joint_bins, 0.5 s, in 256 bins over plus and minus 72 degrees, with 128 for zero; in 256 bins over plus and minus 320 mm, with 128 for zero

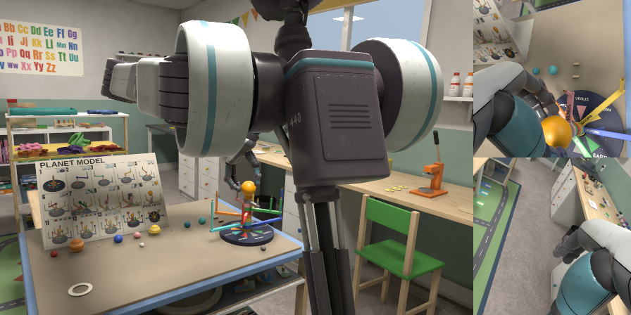R joints 98 54 -62 82 -117 70 -155, 884 -410 352, 1 0 -100, 100 0 1, 119, tips 21 -14 152, 30 130 154, 6 130 155. L joints 115 19 -103 110 83 -92 143, 569 -76 202, -28 -25 -93, -55 -75 37, 50, tips 21 -23 153, 34 -94 154, 9 -93 154. Torso joints 485. Camera -546 316 536, 94 -29 -20, -29 -96 3

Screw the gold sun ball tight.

128 128 128 128 128 128 128 255 128 128 128 128 128 128 128 128 128 128 128 128 128 128 128 128 65 128 126 128 128 130 128 128 130 128 128
